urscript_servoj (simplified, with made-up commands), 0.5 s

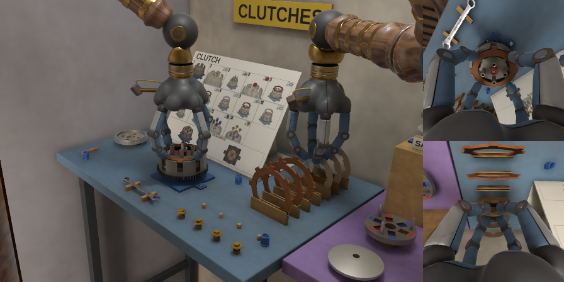R joints 25 54 -77 73 52 -90 14, 755 -98 926, -1 0 -100, 87 49 0, 25, tips 0 -23 179, 23 0 179, 0 22 179, -23 0 179. L joints 37 87 -127 96 81 -54 -43, 653 212 910, 0 0 -100, 28 96 0, 97, tips 0 57 179, 59 0 179, 0 -59 179, -62 0 179. Torso joints 516. Base. Camera -146 -354 1307, 80 48 -36, 52 -86 1
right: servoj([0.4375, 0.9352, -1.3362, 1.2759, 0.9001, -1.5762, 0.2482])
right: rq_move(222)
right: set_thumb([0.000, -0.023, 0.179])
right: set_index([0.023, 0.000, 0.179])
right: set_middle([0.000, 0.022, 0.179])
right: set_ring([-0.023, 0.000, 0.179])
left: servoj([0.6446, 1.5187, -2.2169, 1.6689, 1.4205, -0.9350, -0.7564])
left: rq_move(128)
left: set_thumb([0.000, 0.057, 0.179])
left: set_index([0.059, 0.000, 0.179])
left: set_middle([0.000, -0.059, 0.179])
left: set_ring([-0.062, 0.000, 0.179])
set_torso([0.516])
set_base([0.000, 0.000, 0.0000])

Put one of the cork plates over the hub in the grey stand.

right: servoj([0.4372, 0.9317, -1.3371, 1.2734, 0.8955, -1.5704, 0.2474])
right: set_middle([0.000, 0.023, 0.179])
right: set_ring([-0.022, 0.000, 0.178])
left: servoj([0.6417, 1.5054, -2.2219, 1.6590, 1.4088, -0.9301, -0.7537])
left: rq_move(129)
left: set_thumb([0.000, 0.061, 0.179])
left: set_index([0.061, 0.000, 0.178])
left: set_middle([0.000, -0.060, 0.179])
left: set_ring([-0.061, 0.000, 0.178])
